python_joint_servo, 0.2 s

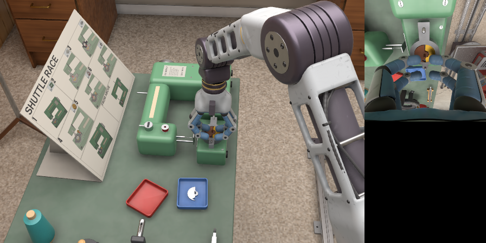R joints 59 43 91 8 56 116, 602 -475 90, 0 21 -98, -100 -1 0, 14, tips 19 -15 131, 18 15 130, -18 15 131, -18 -15 130. Torso joints 410. Base. Camera 550 275 999, 11 -65 -75, -99 -12 -4
arm.servo_j([1.027, 0.758, 1.587, 0.135, 0.984, 2.024])
arm.gripper.move(0.014)
arm.move_thumb(0.019, -0.015, 0.131)
arm.move_index(0.018, 0.015, 0.130)
arm.move_middle(-0.018, 0.015, 0.131)
arm.move_ring(-0.018, -0.015, 0.130)
torso.move(0.410)
base.move(0.000, 0.000, 0.000)

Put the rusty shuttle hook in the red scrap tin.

arm.servo_j([1.027, 0.766, 1.586, 0.135, 0.975, 2.021])
arm.move_thumb(0.019, -0.015, 0.130)
arm.move_middle(-0.018, 0.015, 0.130)
